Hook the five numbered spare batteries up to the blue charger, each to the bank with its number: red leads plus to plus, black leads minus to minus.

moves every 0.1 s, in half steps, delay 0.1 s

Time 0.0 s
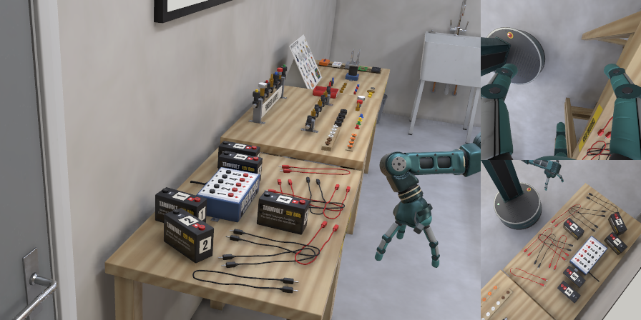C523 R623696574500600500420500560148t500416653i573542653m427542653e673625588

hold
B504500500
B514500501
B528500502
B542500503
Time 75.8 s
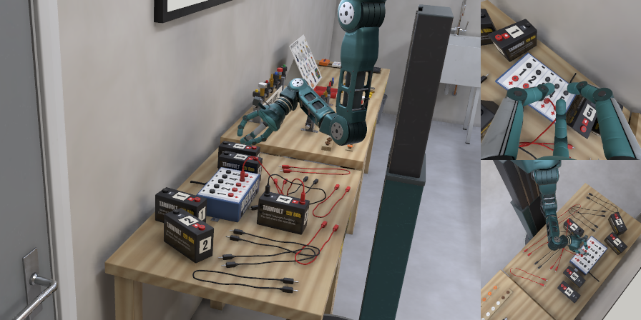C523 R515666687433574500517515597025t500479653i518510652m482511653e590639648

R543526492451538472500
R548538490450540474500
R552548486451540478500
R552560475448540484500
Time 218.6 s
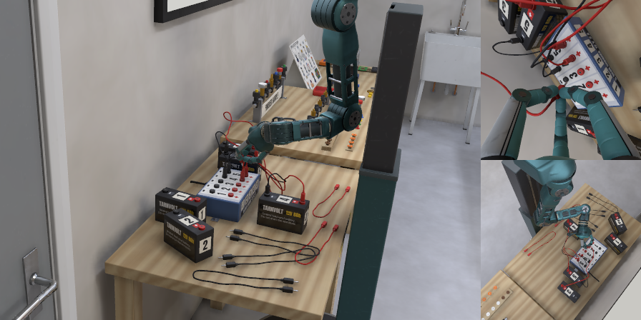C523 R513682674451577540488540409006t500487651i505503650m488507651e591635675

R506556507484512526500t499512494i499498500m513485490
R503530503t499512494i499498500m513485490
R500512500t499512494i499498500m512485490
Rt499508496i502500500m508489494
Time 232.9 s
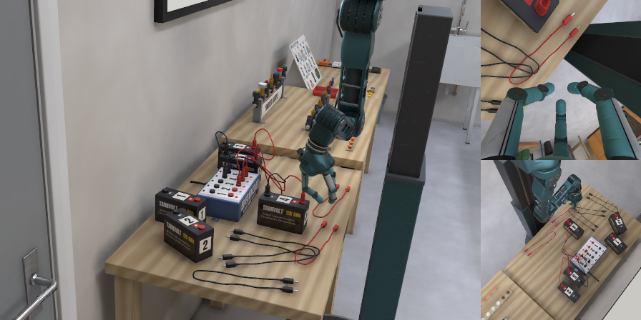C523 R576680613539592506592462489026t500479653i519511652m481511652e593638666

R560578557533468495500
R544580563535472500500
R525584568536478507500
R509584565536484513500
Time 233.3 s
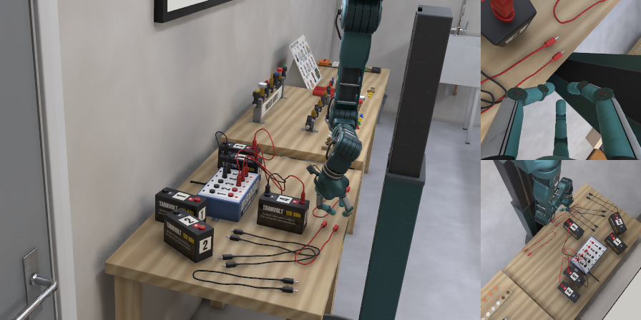C523 R587698628535585540593462500026t500479653i519511652m481511652e588638670

R498568549529492515500
R491546531519496511500
R492524514508498506500
R498508505503500503500
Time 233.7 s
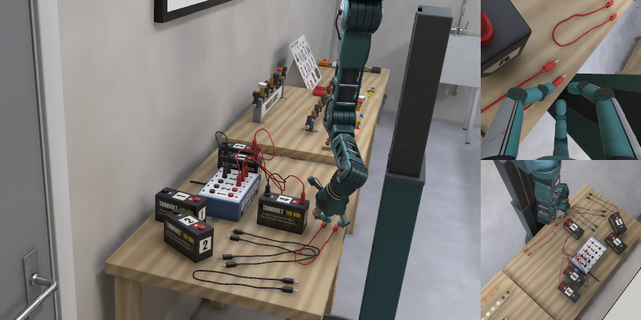C523 R586709636527580554595469499026t500479653i519511652m481511652e587638668

hold
hold
hold
R508514512
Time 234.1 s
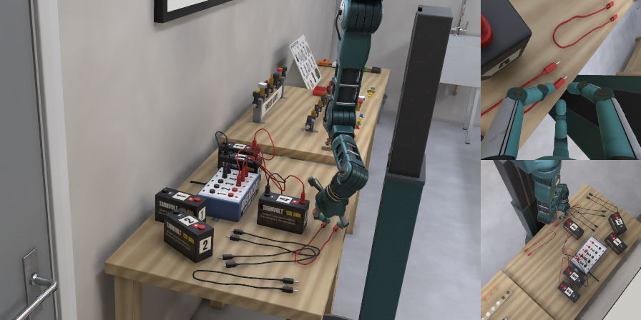C523 R586709636526580554595470498026t500479653i519511652m481511652e587638667

R514528523501502498500
R512540527
R509540519
R507532510
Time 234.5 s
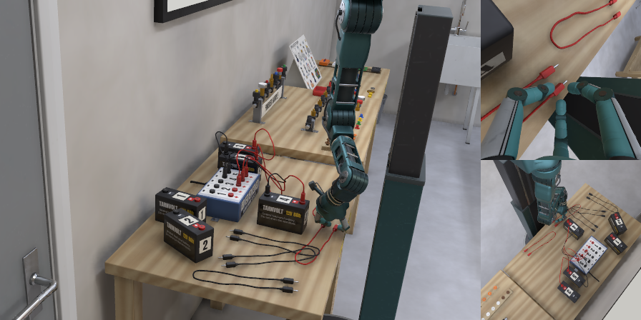C523 R589716641527579554595469497026t500479653i519511652m481511652e586638669

R502520501
hold
Rt500497501m500500501
Rt500496502
Rt500495502m499501502
Rt500498502i498499500m500500501
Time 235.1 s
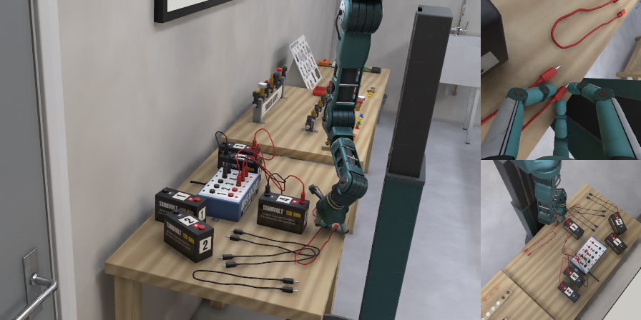C523 R589718641527579555595470497022t500482651i519511652m484510652e586638668

Rt500501502i496498500m502499501
Rt500502502m503498501
Rt500502501i496498500
Rt500497501i496498500m498501501
Ri496498500
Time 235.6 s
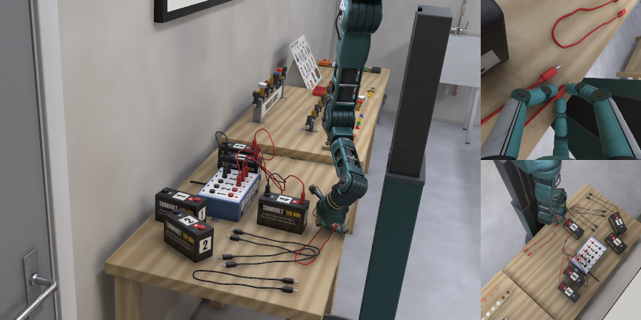C523 R589718641527579555595470497015t500485652i515509652m486508652e586638668

Ri496498500
R502506501i496497500
Ri496497500
Ri499499499m499500500
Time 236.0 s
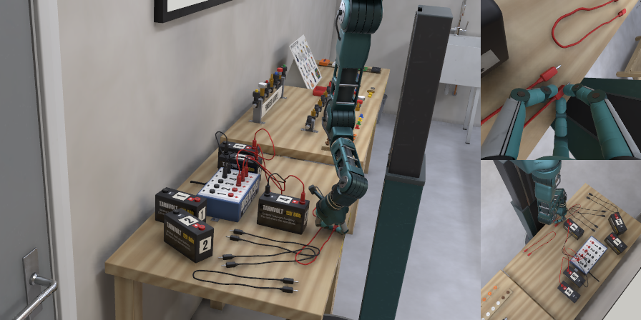C523 R589718641527579554595470497013t500485651i511506653m486508652e586638668

Rt500502499i493496496m505497498
Rt500503499m506497497
R502504501
R500498500m505497498
R500490500
R500478500
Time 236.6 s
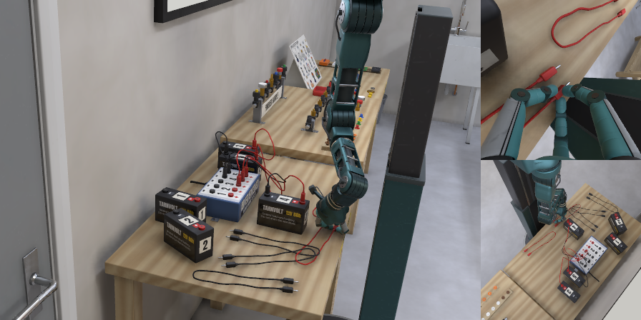C523 R589718641527579555595469497011t500485651i509505651m487508651e586638668

R500470500t500505498m507496497
R500472500t500506498i498499499m508495496
R500480500t500507497i497498499m509494495
Rt500508496i496498498m510493494
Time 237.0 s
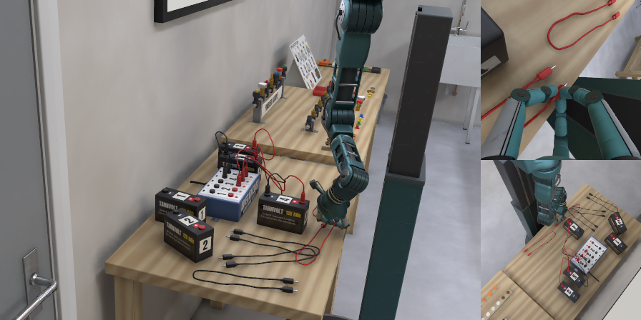C523 R589713641527580554595470498007t500485651i505503650m487507651e586638670

Rm510493494
R500500500m510492494
Ri498499499m510492494
Rm510492494
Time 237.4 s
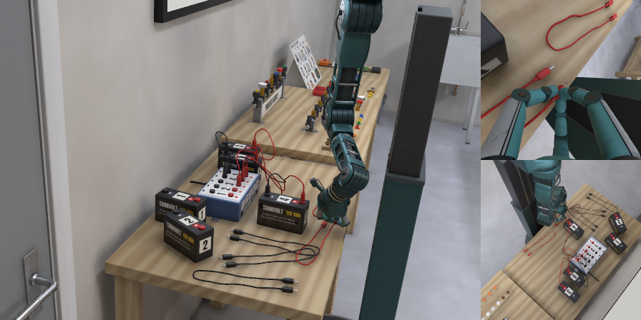C523 R589712641527580554595469497006t500486651i504502649m487507651e586637671

Rm510491494
R501498498497502501500i499499500m509491494
R506490487491512500500m509491494
R509480474483524499500m509491494
R513474460474540500500m509490494
R515470450470552500500i500499500m509490494
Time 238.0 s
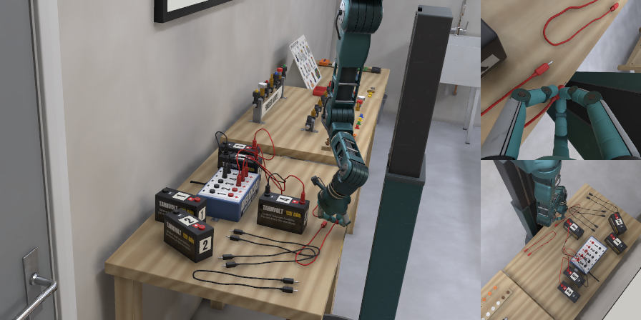C523 R590710638531583547595469491006t500486651i504502650m487507651e586637672

R511468444472558499500t499508496m509490493
R506468441475560498500t499508496m509490493
R497470442477562499500t499509496i501500500m509489493
R493472442477564499500t499509496m509489493
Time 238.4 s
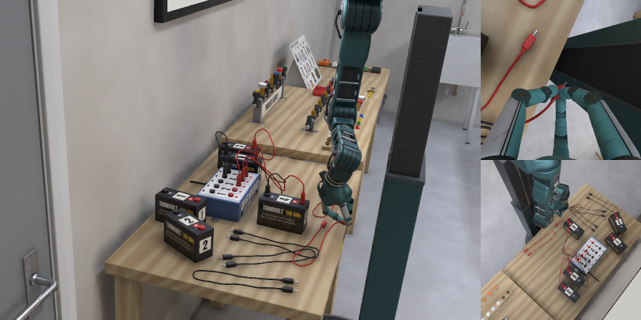C523 R593703624544589510583463458006t500486651i504502650m488507651e590636676

R485472443479564497500t499509496m509489494
R478472447482564496500t499509496i501500501m509489494
R470470450484564497500t499509496m509489493
R464470452484566497500t499509496m510489493
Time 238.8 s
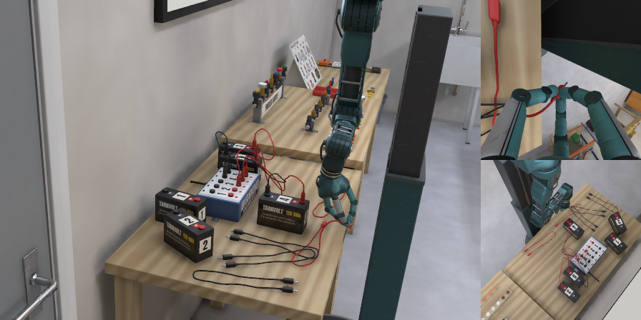C523 R590697613543588480560455434006t500486651i505503650m488507651e594636676

R460472456485566495500t499509496m510489493
R456472461487564494500t499509496m510489493
R449472467487564494500t499509495m510489493
R443472471489566495500t499509495m510489493
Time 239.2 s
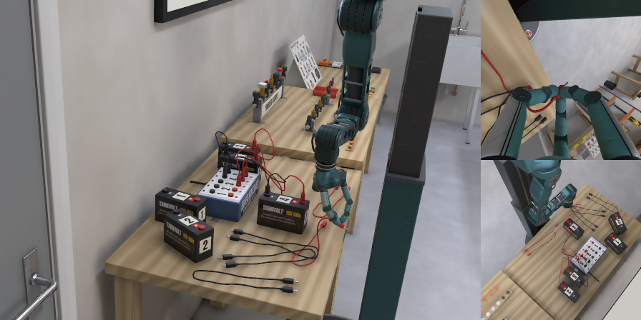C523 R580690602528583451519445418007t500486651i506503651m488507651e599636674

R440472478490566493500t499509495i499499500m510489493
R437472484490566493500t499509496m510489493
R434474491491566492500t499509496m510489493
R434476497491564492500t499509496m510489493
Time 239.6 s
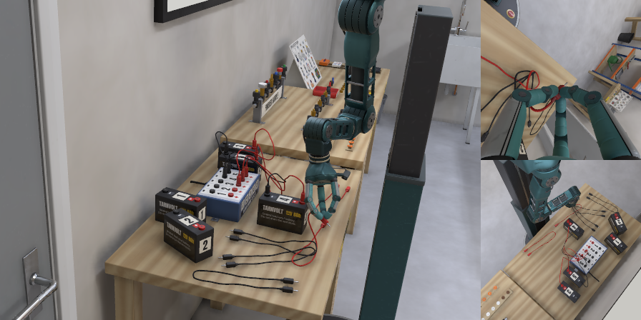C523 R567685598504578437478439424006t500486651i506503651m488507651e603636670

R431476503491564492500t499509495m510489493
R431476509490566489500t499509495m510489493
R429478517490566489500t499509495m510489493
R430478524491564490500t499509495m510489493
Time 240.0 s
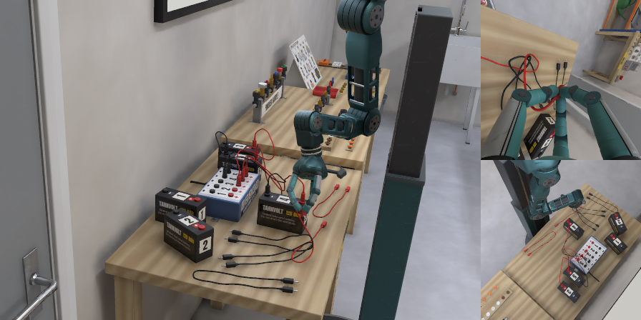C523 R554680598483574435446438443006t500486651i506503651m488507651e605636667

R433478529491564490500t499509496m510489493
R432480536490566487500t499509496m510489493
R436482542489564486500t499509496m510489493
R441484544490560487500t499509495m510489493
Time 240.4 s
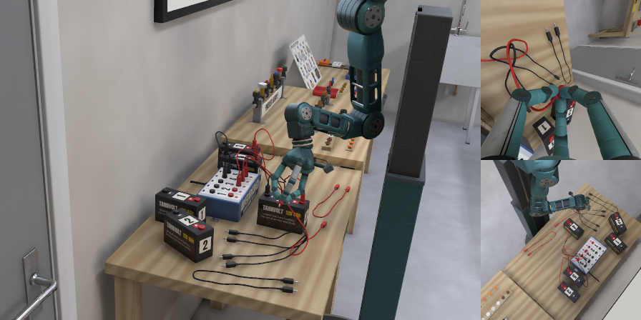C523 R537675606458572445420442484006t500486651i506503651m488507651e606637660

R463490530492538492500t499509495i500500499m510489493
Rt499509495m510489493
R499500502500502500500t499509496m510489493
Rt499509496m510489493
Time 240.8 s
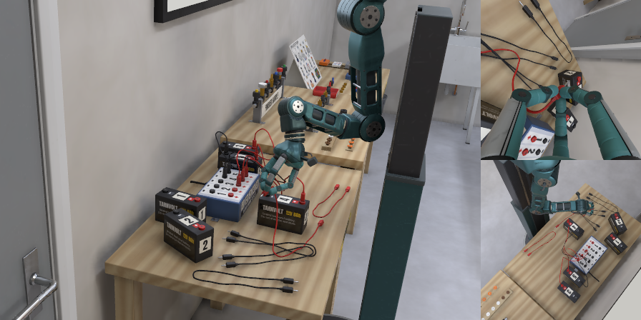C523 R530673611450572453416446505007t500486651i506503651m488507651e606637658

Rt499509496m510489493
Rt499506497i500500501m507491495
R493498506498508499500t499508496i499499500m509490494
R473492527494530493500t499508496m509490494
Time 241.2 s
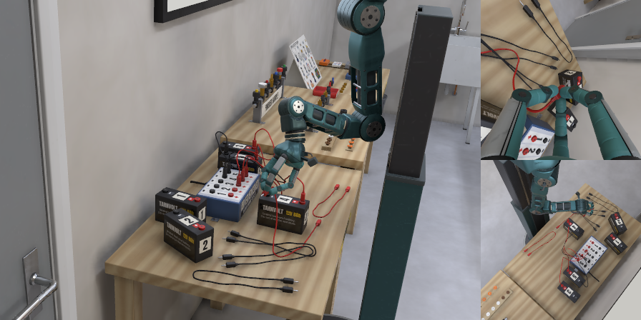C523 R530673611450573453416446505007t500486651i506504651m488507651e606637658

R454488550490552487500t499509495m509489493
R446486564487562485500t499509495m509489493
R448488569485564485500t499509495m509489493
R453490573485564485500t499509496m509489493
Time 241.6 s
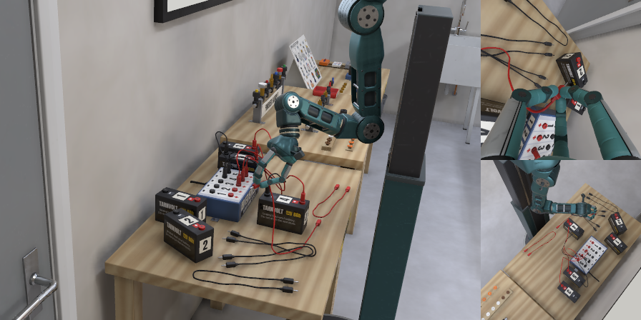C523 R521671622442574467420455539007t500486651i506503651m488507651e603638654

R456490575485564485500t499509496m509489493
R461492579483564484500t499509496m509489493
R465494581483562484500t499509495m509489493
R466498583481562483500t499509495m509489493
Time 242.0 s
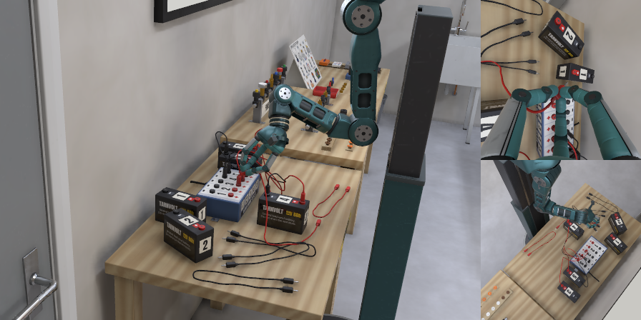C523 R512669638440579485442470576007t500486651i506503651m488507651e598639650

R468502582480560480500t499509495m509489493
R470508579477558479500t499509495m509489493
R471516570475556476500t499509496m509489494
R472524555472552470500t499509496m509489494
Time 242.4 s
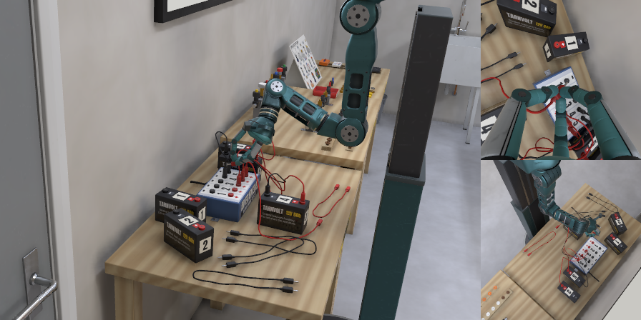C523 R506671655448586496476490597007t500486651i506503651m488507651e589639652

R475530537470546465500t499509496m509489493
R479536517467540461500t499509496m510489493
R487538501464536458500t499509496m510489493
R491534492464532454500t499509495m510489493
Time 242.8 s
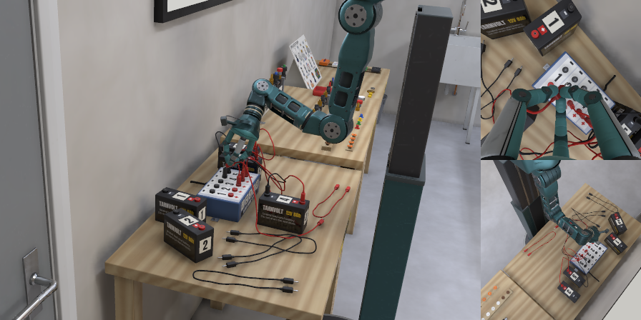C523 R502676661467594491505511599007t500486651i506503651m488507651e580639656

R495530491464530452500t499509495m509489493
R497526497466528452500t499509495m509489493
R498526504467528451500t499509496m510489493
R497524512465526450500t499509496m510489493
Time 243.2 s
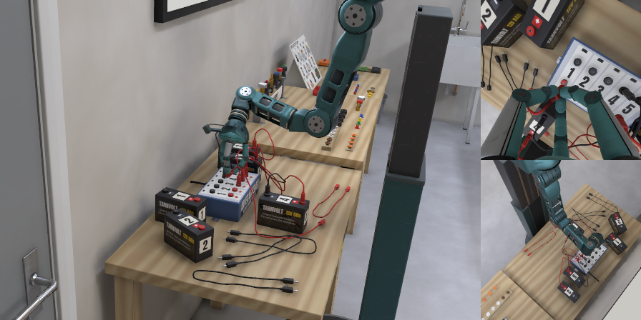C523 R502683659495595470534530589007t500486651i506503651m488507651e569637662

R497524512465524450500t499509496m510489493
R499522506468518453500t499509495m509489493
R503522499474512460500t499509495m510489493
R503520497485506478500t499510495i498498499m511488492
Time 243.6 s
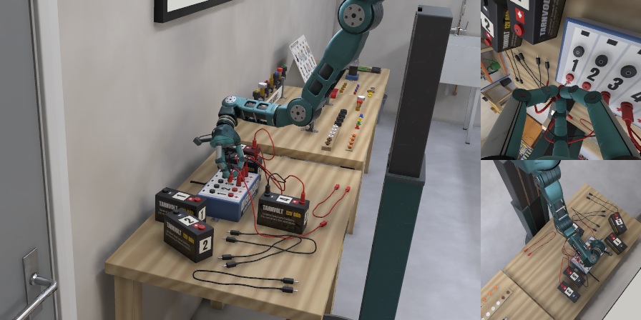C523 R502688660523580445561533572007t500486651i506503651m488507651e553630673

R503518497t499512494i496497498m513486491
Rt499510495i499499499m510488492
Rt499509496m509489493
Rt499509496i501500500m509489493
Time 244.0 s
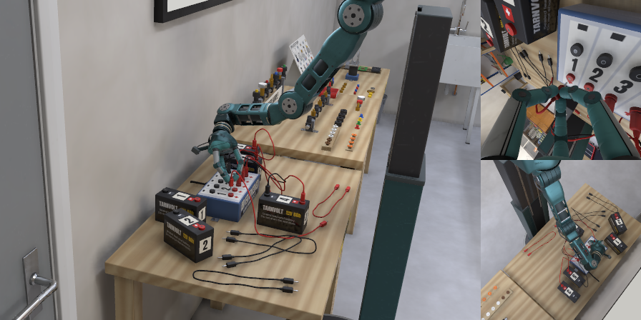C523 R503691660527576441564532570006t500486651i505503651m488507651e551628674

Rt499509496m509489493
Rt499509495m509489493
Rt499509495i500499500m509489493
R500504500499500497500t499509495m509489493
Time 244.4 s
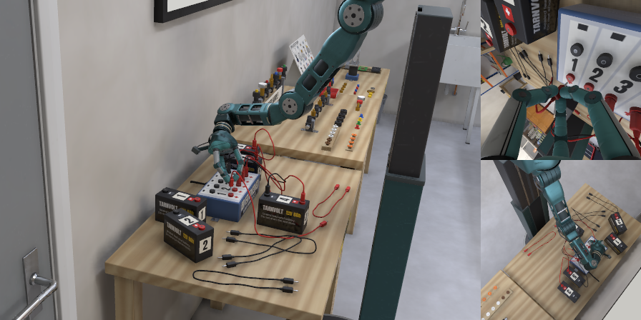C523 R503691660526576441564532570007t500486651i506503651m488507651e551629674

R501516498497500497500t499509496m509489494
R501526498495500496500t499509496m509489493
R500526500t499509496m509489493
R499520502498500499500t499509495m509489493
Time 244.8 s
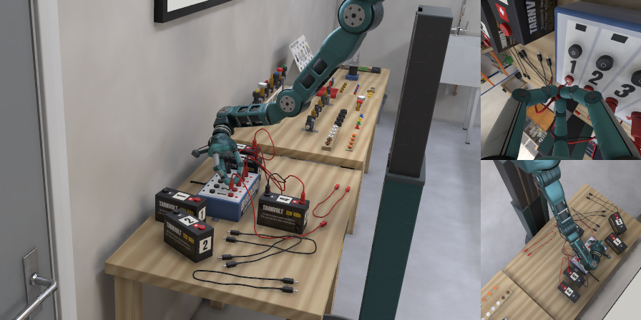C523 R503694659528574439565532569007t500486651i506503651m488507651e547625677

R500514500i492495495m510490494
Rt499509495i492495494m510490493
Rt499508496i496498497m509490494
R501506498t499510496i495497497m511488493
